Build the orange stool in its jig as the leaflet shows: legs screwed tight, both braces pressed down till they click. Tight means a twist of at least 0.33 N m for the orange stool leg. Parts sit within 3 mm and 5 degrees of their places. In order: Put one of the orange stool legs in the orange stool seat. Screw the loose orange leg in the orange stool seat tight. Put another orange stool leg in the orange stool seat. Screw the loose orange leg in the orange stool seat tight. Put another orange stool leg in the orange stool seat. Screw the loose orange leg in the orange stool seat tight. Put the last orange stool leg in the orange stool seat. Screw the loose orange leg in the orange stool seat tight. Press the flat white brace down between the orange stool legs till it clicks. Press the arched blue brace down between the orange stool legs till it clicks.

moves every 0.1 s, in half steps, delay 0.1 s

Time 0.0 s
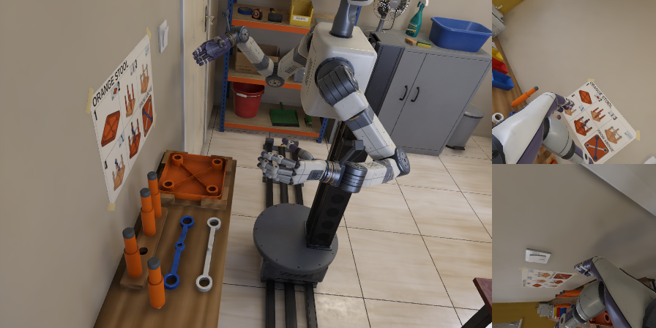C538 R478613568497486401410543497096t515488623i521606624m504606625r487607622l472604602e555665647 L533622430419486557555512582096t515512623i521394624m504394625r487393622l472396602e642661475

hold
R500496500 L500496500
R500488500e500488500 L500488500e500488500
R500476500e502474501 L500476500e499474502
R500464500e502462501 L500464500e499462502
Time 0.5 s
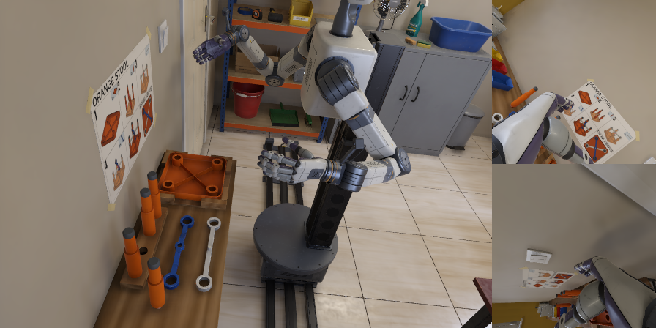C538 R478611568497486401410543497096t515488623i521606624m504606625r487607622l472604602e555665647 L533620429419486557555512582096t515512623i521394624m504394625r487393622l472396602e642660475

R500454500e498456499 L500454500e501456498
R500444500e493452502 L500446500e504452495
R500444500e493450502 L500446500e504450495
R500452500e497454501 L500452500e501454498
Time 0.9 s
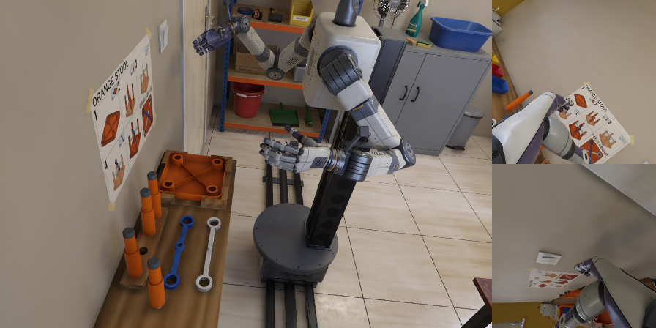C538 R478600568497486401410543497096t515488623i521606624m504606625r487607622l472604602e554656647 L533610429419486557555512582096t515512623i521394624m504394625r487393622l472396602e643651475

R500458500e500458500 L500456500e500458500
R500462500e503460499 L500460500e499460502
R500460500e503458499 L500458500e499458502
R500458500e502456501 L500458500e499458502
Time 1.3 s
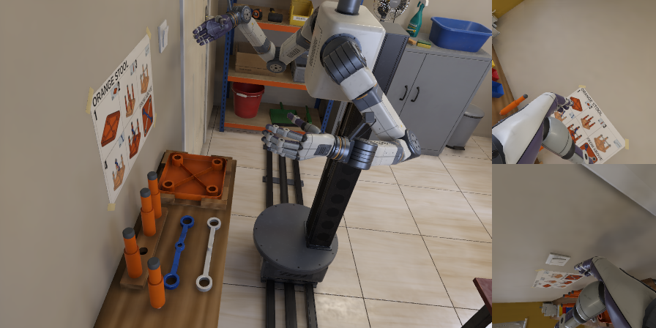C538 R478593568497486401410543497096t515488623i521606624m504606625r487607622l472604602e554646648 L533602430419486557555512582096t515512623i521394624m504394625r487393622l472396602e643642474

R500454500e500456500 L500456500e500456500
R500456500e500456500 L500456500e500456500
R500458500e500458500 L500458500e500458500
R500460500e502458501 L500460500e499458502
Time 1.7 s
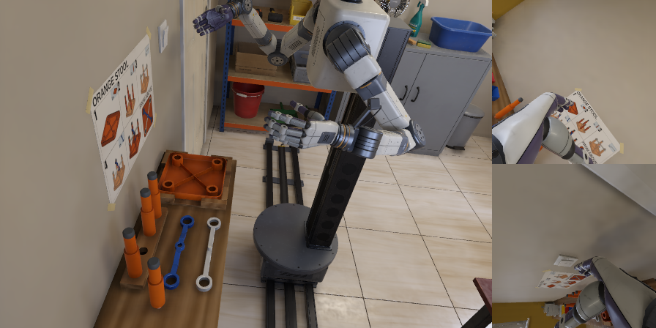C538 R478582568497486401410543497096t515488623i521606624m504606625r487607622l472604602e554637647 L533592429419486557555512582096t515512623i521394624m504394625r487393622l472396602e643633474

R500456500e500458500 L500456500e500458500
R500458500e500458500 L500458500e500458500
R500456500e500458500 L500458500e500458500
R500462500e503460499 L500462500e499460502
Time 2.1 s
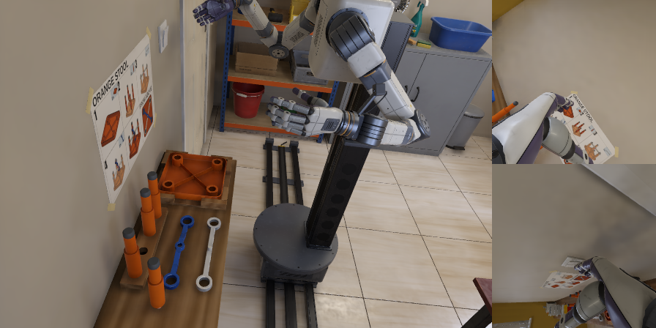C538 R478574568497486401410543497096t515488623i521606624m504606625r487607622l472604602e554628647 L533583430419486557555512582096t515512623i521394624m504394625r487393622l472396602e643624474

R500468500e507462498 L500466500e496462507
R500480500e509472499 L500480500e496472507
L500492500
hold
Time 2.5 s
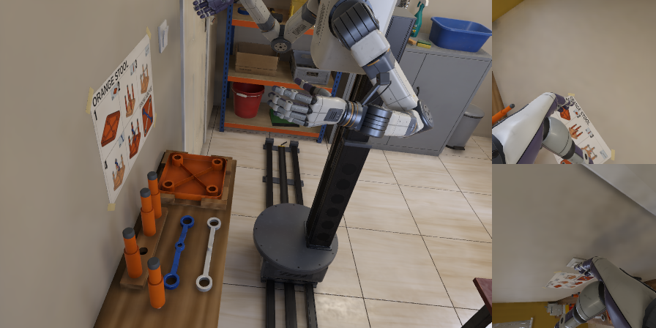C538 R478568568497486401410543497096t515488623i521606624m504606625r487607622l472604602e555621647 L533578430419486557555512582096t515512623i521394624m504394625r487393622l472396602e642616475

hold
hold
hold
B500501500
B500510500
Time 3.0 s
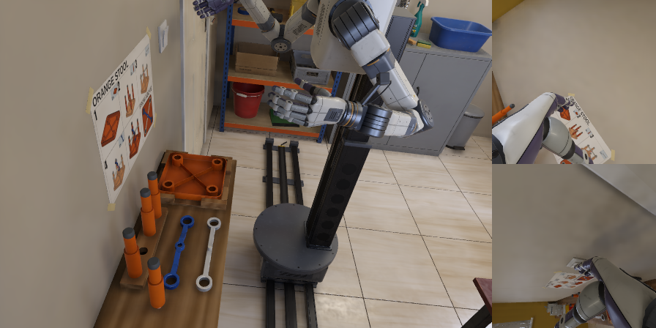C538 R478568568497486401410543497096t515488623i521606624m504606625r487607622l472604602e555621647 L533578429419486557555512582096t515512623i521394624m504394625r487393622l472396602e642616475

B500526500
B500541500
B499550500
R499498483 B499553501
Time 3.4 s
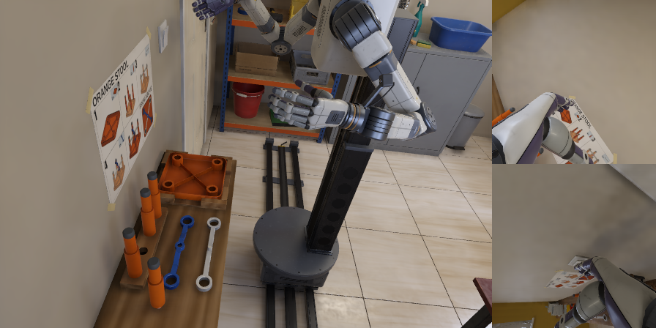C538 R478568564497485401410543497096t515488623i521606624m504606625r487607622l472604602e555621638 L533577425419486557555512582096t515512623i521394624m504394625r487393622l472396602e642616466

B500549501
B500537500
B500522500
hold
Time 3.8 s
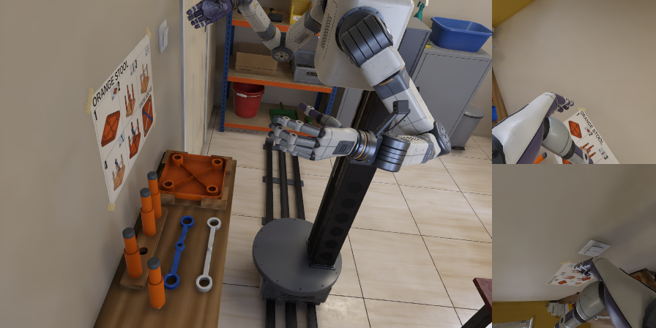C538 R476568536497487401410543497096t515488623i521606624m504606625r487607622l472604602e554621617 L532578397419486556555511583096t515512623i521394624m504394625r487393622l472396602e641616445

hold
hold
hold
hold
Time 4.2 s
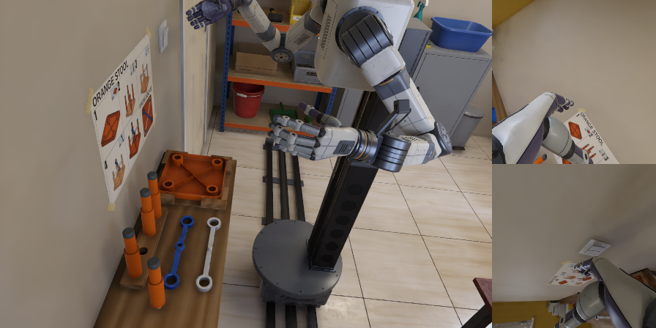C538 R476568537497486401410543497096t515488623i521606624m504606625r487607622l472604602e553621615 L532577398419486557555512582096t515512623i521394624m504394625r487393622l472396602e641616443

hold
hold
hold
hold
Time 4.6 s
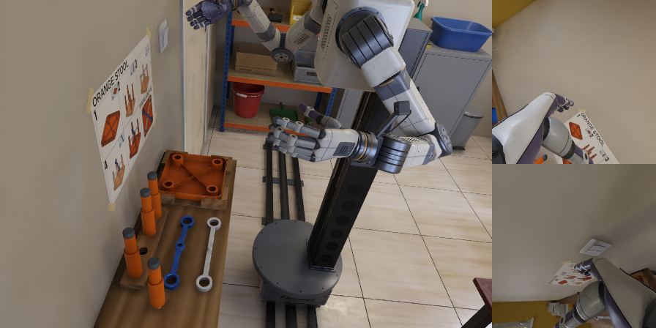C538 R476568536497486401410543497096t515488623i521606624m504606625r487607622l472604602e553621615 L532578397419486556555512583096t515512623i521394624m504394625r487393622l472396602e641616443

hold
hold
Lr500501500
Li501500500m501500500r500518501l500505503
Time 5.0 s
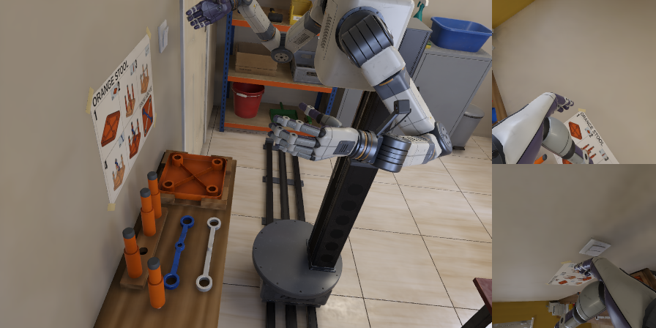C538 R476568536497486401410543497096t515488623i521606624m504606625r487607622l472604602e553621615 L532578397419486556555512583096t515512623i521394624m504394625r487393622l472396602e641616443

Li502500500r501547490l503533506
Li502500500m502500500r502562461l507560489
Lr502544450l507557460
Lr501517458l502529455
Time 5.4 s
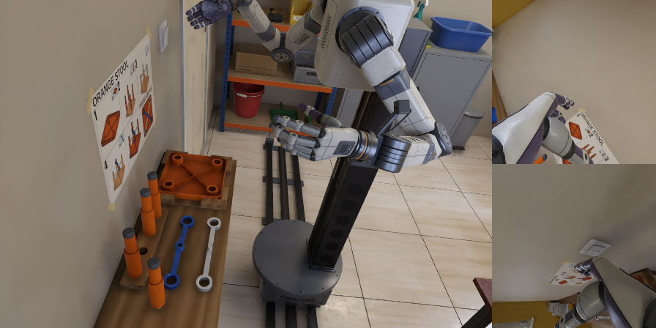C538 R476568536497486401410543497096t515488623i521606624m504606625r487607622l472604602e553621615 L532577397419486556555512582096t515512623i523395624m505394625r488442609l476432608e641616443

Lr501502480
Ll500499489
hold
L498502499r500500499l501500498
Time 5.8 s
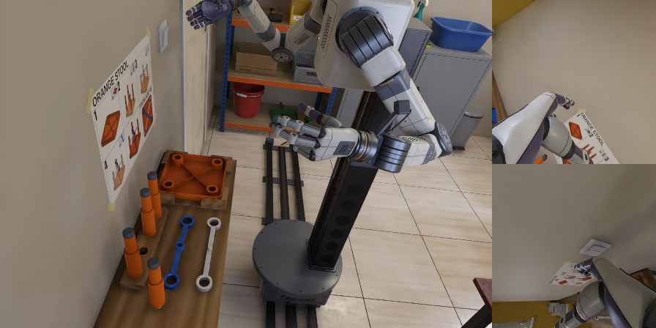C538 R476568536497486401410543497096t515488623i521606624m504606625r487607622l472604602e553621615 L532578397419486556555512583096t515512623i523394624m506394625r490460567l478461562e641616443

L494508498501500496500l501500499
L489518496504502493500e497500490
L481528494506502489500e494504487
L473536493507502485500e489504482
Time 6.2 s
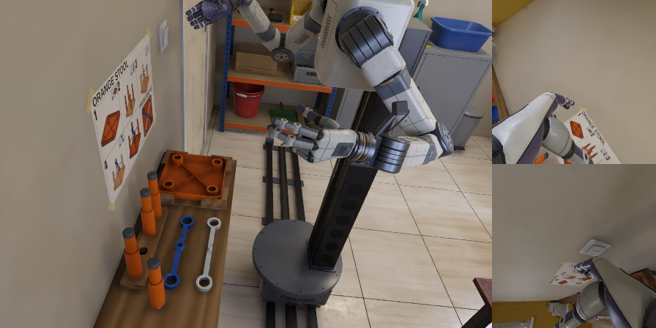C538 R476568536497486401410543497096t515488623i521606624m504606625r487607622l472604602e553621615 L531579397419487556556510583096t515512623i523394624m506394625r490460566l479461560e641616442

L467546491508502482500e492500474
L463556490510502478500e491500470
L460566488509502473500e489500465
L456574485510500472500e486500461
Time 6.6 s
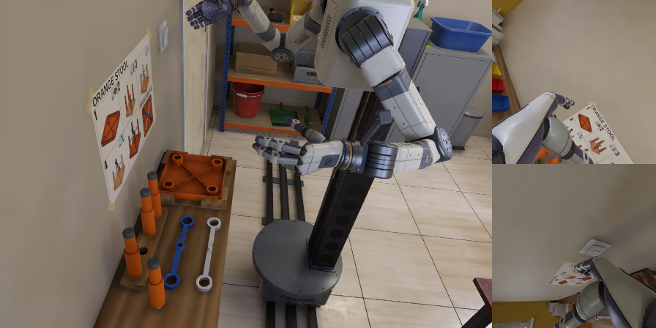C538 R476568536497486401410543497096t515488623i521606624m504606625r487607622l472604602e553621615 L525587396419493557558500582096t515512623i523394624m506394625r490460566l479461560e639617438

L455580485509498467500e484498459
L455586485508496465500e483496456
L456592481506494464500e482494454
L458594480506492464500e478494452
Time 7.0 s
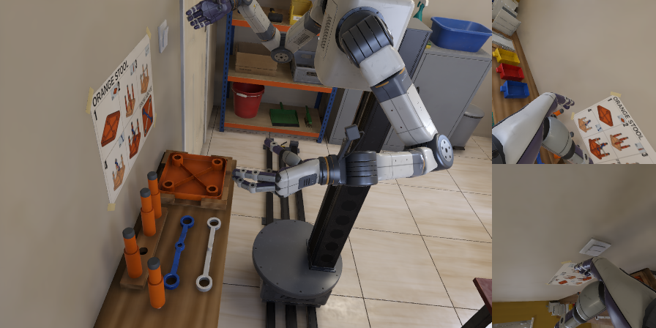C538 R476568536497486401410543497096t515488623i521606624m504606625r487607622l472604602e553621615 L515606392418508557555479581096t515512623i523394624m506394625r490460566l479461560e635617429

L462596476502490463500e477492450
L465596473498486461500e475492449
L468592470495484465500e472490451
L471586467493484466500e470490452
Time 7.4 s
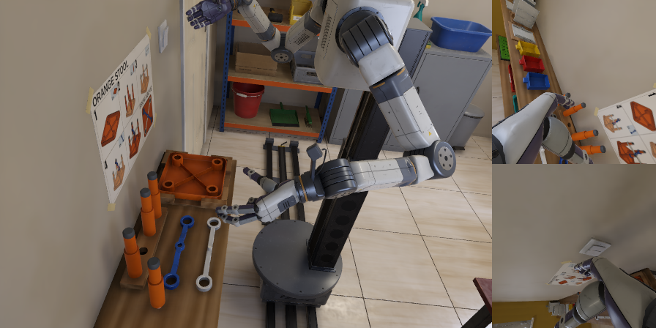C538 R476568536497486401410543497096t515488623i521606624m504606625r487607622l472604602e553621615 L507627387419528552542465584096t515512623i523394624m506394625r490460566l479461560e630616419

L476578464487482470500e469490454
L481570462484482473500e471488456
L484560461481482476500e470488458
L484550459479484480500e469486460
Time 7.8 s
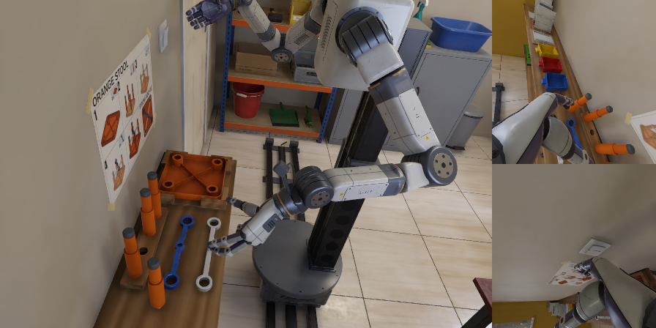C538 R476568536497486401410543497096t515488623i521606624m504606625r487607622l472604602e553621615 L501644380422548539524465590096t515512623i523394624m506394625r490460566l479461560e624613410

L484540459477486486500e470486464
L486530461476488490500e473486468
L487522464475490492500e474486470
L488516468477490494500e475488473
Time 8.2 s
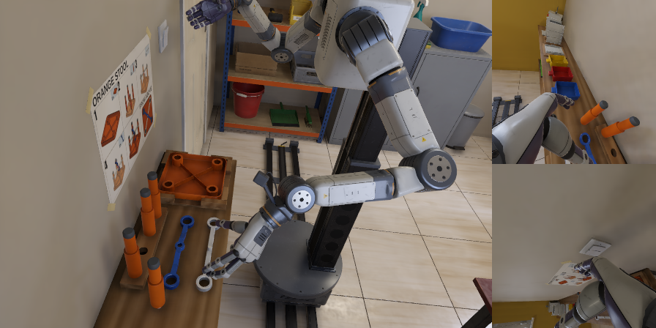C538 R476568536497486401410543497096t515488623i521606624m504606625r487607622l472604602e553621615 L498653371425562523511478597096t515512623i523394624m506394625r490460566l479461560e618610402

L488510473480492497500e479488476
L489506477482496498500e481490481
L489502482483498501500e484490484
L493500485487498502500e487492487
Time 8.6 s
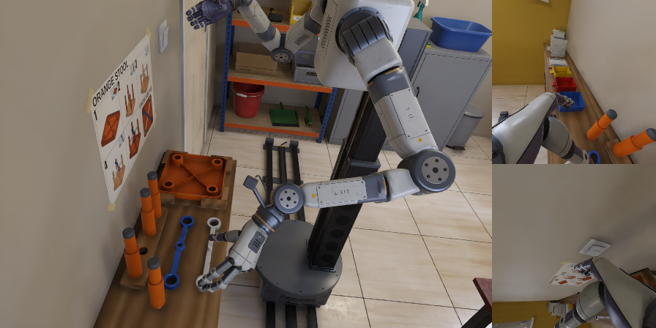C538 R476568536497486401410543497096t515488623i521606624m504606625r487607622l472604602e553621615 L496656364426566509506492600096t515512623i523394624m506394625r490460566l479461560e613607397

L493500489491500501500e491494490
L496500494494500500500e494496494
hold
hold
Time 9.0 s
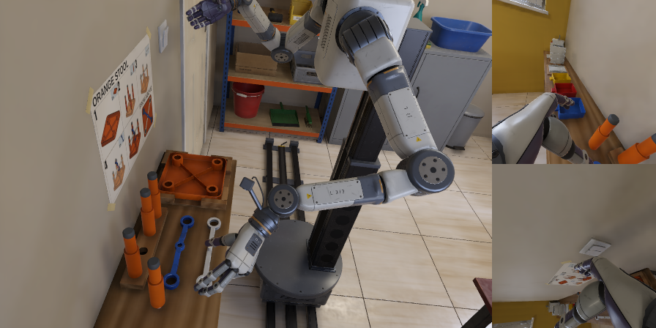C538 R476568536497486401410543497096t515488623i521606624m504606625r487607622l472604602e553621615 L494656362425566504505500600096t515512623i523394624m506394625r490460566l479461560e611606395

hold
L496506501t500494501i500510501m500507500
L487512500t500488501i500515501m500512500
L481518500t500487501i501514500m500512500
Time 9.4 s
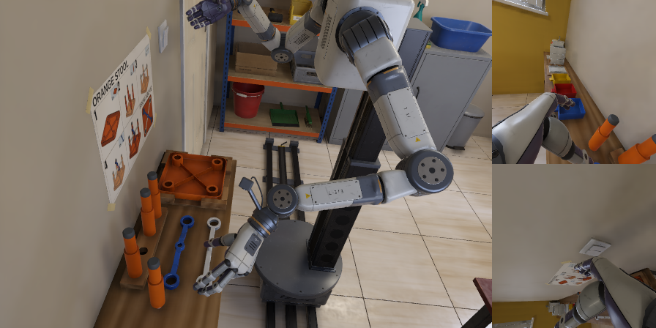C538 R476568536497486401410543497096t515488623i521606624m504606625r487607622l472604602e553621615 L494657362425566504505500600094t515509624i523401625m506398625r490460566l479461560e611606395

L479520499t500487500i501511500m500512500
L477524500t500488500i500505500m500512500
L475526500t500494500i500506500m500511500
L472528501t500494500i500505500m500505500
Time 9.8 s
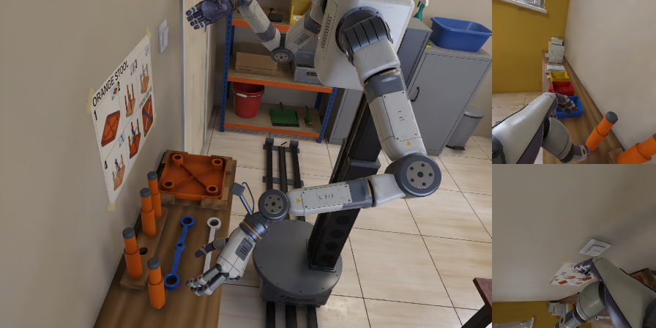C538 R476568536497486401410543497096t515488623i521606624m504606625r487607622l472604602e553621615 L489661362425566504505500600063t515492624i524414625m506414625r490460566l479461560e607610396

L470528502i500502500m500501500
L468530502t500487499i499505500m500504499r500500498l500499498e465518505
L470528500t500497500i500502500m500502500r500500499l500500499
L473524499t500491499i500506499m500506499r500500498l500500498
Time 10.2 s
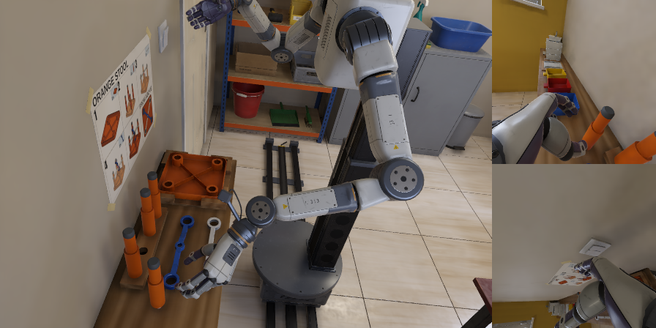C538 R476568536497486401410543497096t515488623i521606624m504606625r487607622l472604602e553621615 L483667362425566504505500600053t515487624i524418625m506418625r490460566l479461560e600615397

L477524500t500505500i500499500m500499500r500500501l500500501
L478520501
L482516502m500497501
L485512501
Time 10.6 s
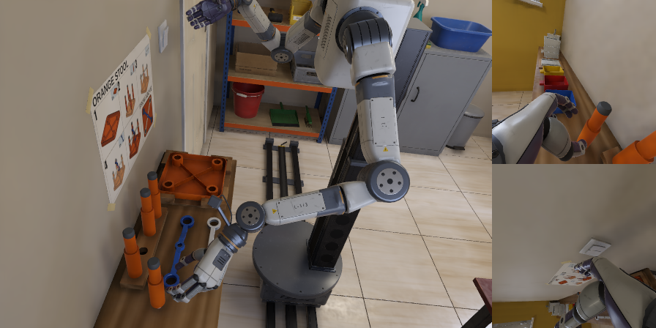C538 R476568536497486401410543497096t515488623i521606624m504606625r487607622l472604602e553621615 L477672362425566504505500600052t515486624i523420625m506419625r490460566l478461560e594618399

L489510501
L494506500
L498504499
hold
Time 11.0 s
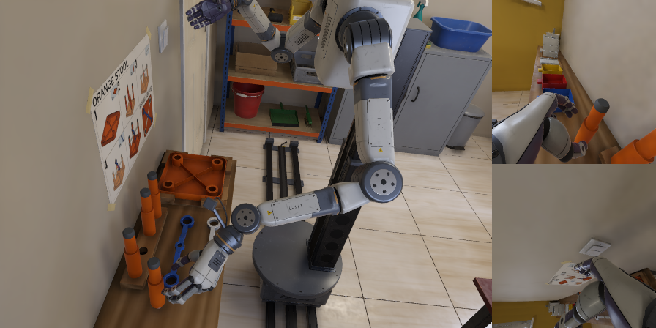C538 R476568536497486401410543497096t515488623i521606624m504606625r487607622l472604602e553621615 L475674362425566504505500600053t515488624i523419625m506419626r490460566l478461560e591620401

hold
hold
L489510502
L476520502
L466528501
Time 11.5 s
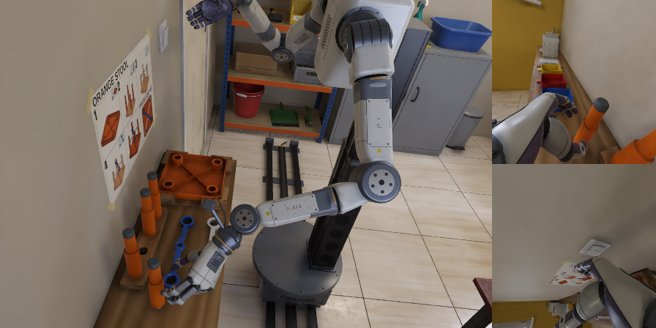C538 R476568536497486401410543497096t515488623i521606624m504606625r487607622l472604602e553621615 L474675362425566504505500600053t515488624i523419625m506419626r490460566l478461560e590620401

L464528500
L472526501501498498500
L478520501e472506507
L489512501
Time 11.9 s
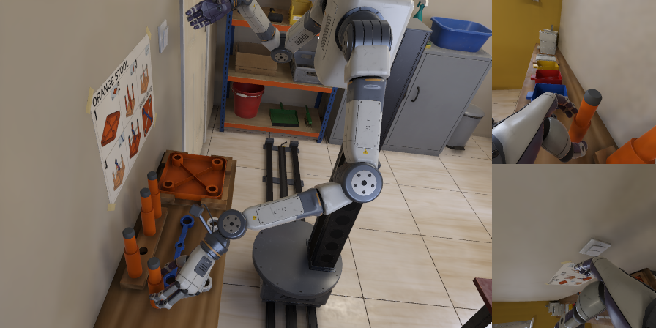C538 R476568536497486401410543497096t515488623i521606624m504606625r487607622l472604602e553621615 L468680362425566504505500600053t515488624i523419625m506419626r490460566l478461560e582624405

L496504501
hold
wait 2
Lt500494500i500505500m500505500
hold
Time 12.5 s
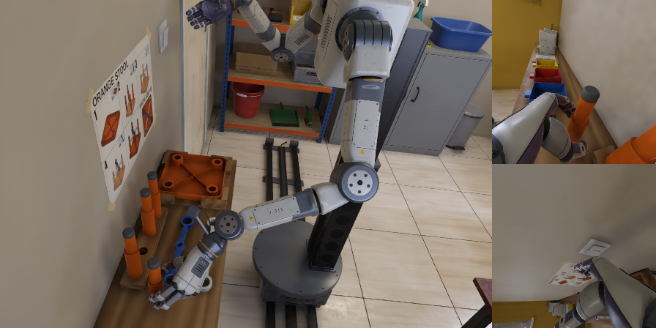C538 R476568536497486401410543497096t515488623i521606624m504606625r487607622l472604602e553621615 L467681363425567503504500600053t515487624i523419625m506419626r490460566l478461560e580624405

Li500505500m500505500
Lt500496500i500505500m500505500
Lt500497500i500505500m500505500
Lt500497500i500505500m500505500
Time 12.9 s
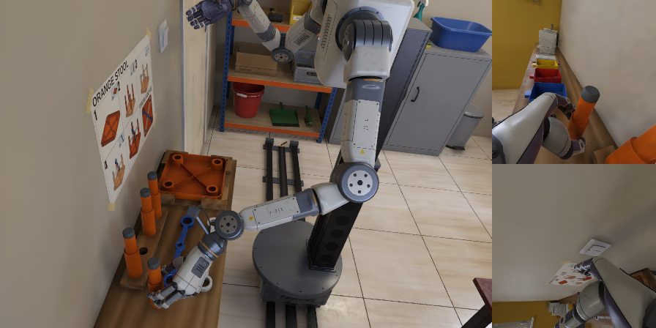C538 R476568536497486401410543497096t515488623i521606624m504606625r487607622l472604602e553621615 L467681363425567503504500600040t515481624i523426625m506426626r490460566l478461560e580624405

Lt500497500i500505500m500505500
Lt500497500i500505500m500505500
Lt500497500i500505500m500506500
Li500501500m500502499
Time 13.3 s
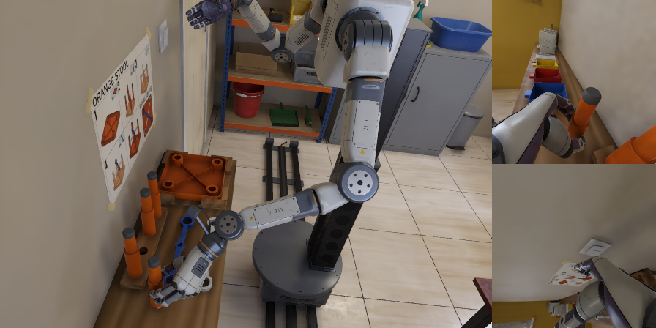C538 R476568536497486401410543497096t515488623i521606624m504606625r487607622l472604602e553621615 L467681362425567503504500600032t515479624i523432626m506431626r490460566l478461560e580624405

Lt501489498i500504499m500504498r500500498l501500498
Lt501480495i499507497m500507496r500500497
Lt502478494i499510497m500509496l501500497
Lt502478494i499511497m500511496r500500497
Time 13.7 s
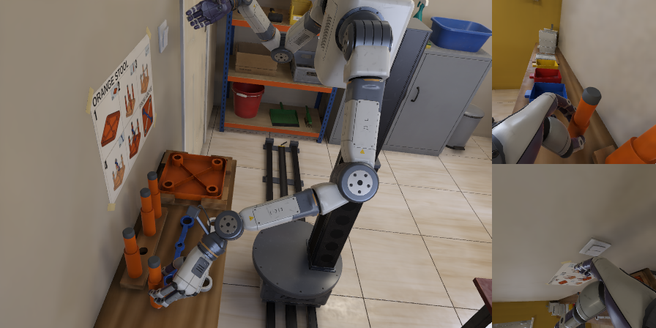C538 R476568536497486401410543497096t515488623i521606624m504606625r487607622l472604602e553621615 L467681362425567503504500600030t515477624i524432625m506432625r490460564l479461558e580624405

Lt502479495r500500497l501500497
hold
Lr500500497l500500498
L500496500m499510497l500500498
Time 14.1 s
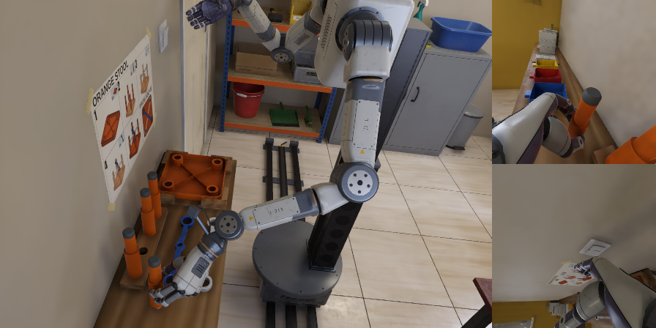C538 R476568536497486401410543497096t515488623i521606624m504606625r487607622l472604602e553621615 L467681362425567503504500600029t515477624i524433625m507432625r490460561l479461555e580624405

L499478502
L499460508500502500500r500499498l500499498
L498450531500506500500
L497452558500510500500e524486485
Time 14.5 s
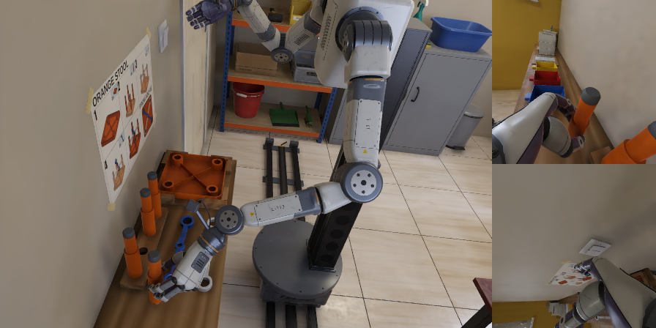C538 R476568536497486401410543497096t515488623i521606624m504606625r487607622l472604602e553621615 L466677363425567504505500600029t515477624i524433625m506432625r490460558l479460553e581623403

L494460587502514501500r499499499l500499499e523494493
L492470603502518501500e518500502
L492478609500518500500e514506509
L492476609499518502500i498511497r500499499l500499499e509508511
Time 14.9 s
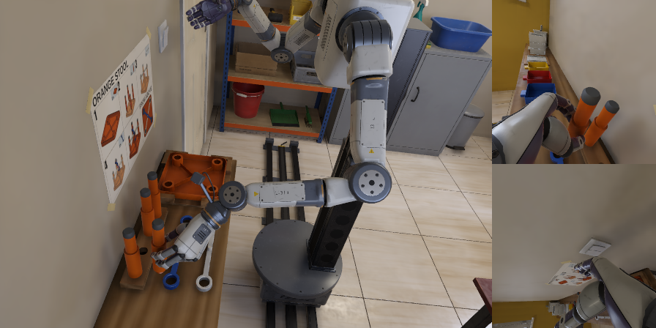C538 R476568536497486401410543497096t515488623i521606624m504606625r487607622l472604602e553621615 L465669382426567512515499599029t515477624i524433625m506432625r490458557l478459552e586622402

L492478609500518500500e504510512
L492478611500520500500e499512515
L492480611500520500500e497514516
L492482609502518501500e492514518
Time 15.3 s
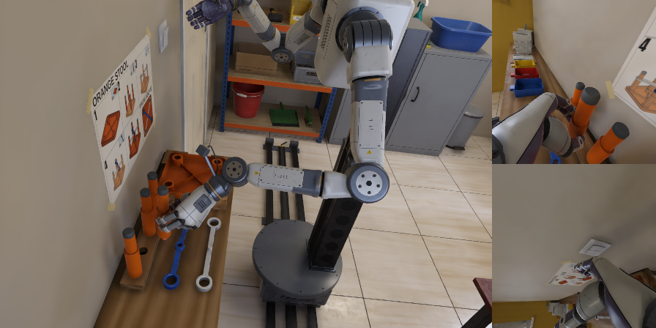C538 R476568536497486401410543497096t515488623i521606624m504606625r487607622l472604602e553621615 L464664405428567521528500596029t515477624i523433625m506432625r490458556l478458551e587624405

L492484609502518501500e488516521
L490488611500518500500e485518526
L492494611500520500500e483522530
L492498611500520500500e480522533
